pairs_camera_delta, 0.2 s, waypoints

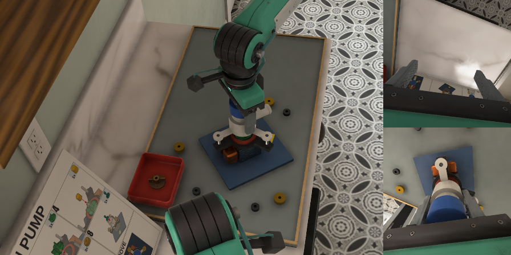R 108 -21 1080, 11 61 78, -42 -68 60, 57. L 33 250 783, 10 62 78, -11 79 -61, 110. Base. Camera 980, -10 -61 -78

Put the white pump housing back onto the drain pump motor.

R: position x=+0 y=+3 z=+2 grip=-10 | L: position x=+0 y=+0 z=+0 | base forward=+0 left=+0 turn_left=+0.0
